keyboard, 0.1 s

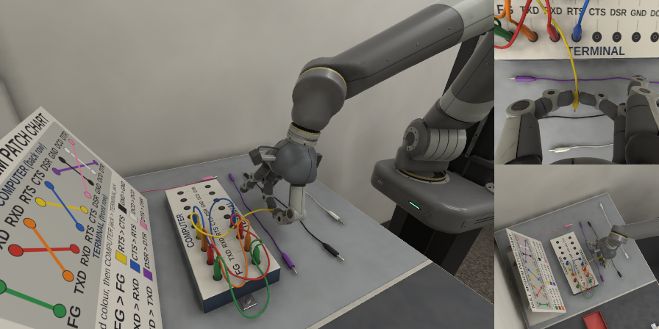R 64 350 442, -24 97 -3, -37 -6 93, 6, tips 0 -16 158, 30 103 173, 0 13 160, -30 99 175. Base. Camera 1213, 1 46 89, 100 -1 0

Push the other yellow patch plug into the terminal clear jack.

> a5 r9 w6 k1 e4 j4 x6
